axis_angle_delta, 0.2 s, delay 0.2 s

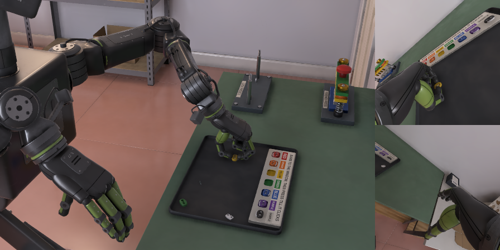R 383 -274 211, 0 0 -100, 100 0 0, 96, tips 15 -12 123, 21 106 124, 4 106 125, -13 107 122, -28 104 102. L 494 263 3, 3 0 -100, -99 -14 -3, 4, tips 18 -33 107, 18 -59 108, 6 -45 63, -10 -43 56, -22 -42 51. Base. Camera 745 -843 789, -28 81 -52, 94 33 0

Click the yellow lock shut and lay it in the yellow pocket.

right position: 0.0 0.0 0.0; rotation: 0.61 -0.79 0.01 0.1
left position: 0.0 0.0 -0.1; gripper: 0.0; thumb: 0.1 -0.7 -0.4; index: 0.2 0.8 -0.5; middle: 0.0 0.0 0.0; ring: 0.0 0.0 0.0; little: 0.1 0.1 0.0
base: 0.0 0.0 0.0
